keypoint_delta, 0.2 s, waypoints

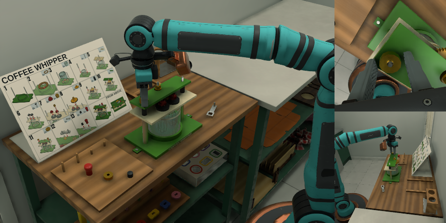R -73 652 998, 0 100 0, -13 0 99, 40. Base. Camera 847, 0 58 82, 100 0 0

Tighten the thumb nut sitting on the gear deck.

R499501500531501513472501488 B501500500
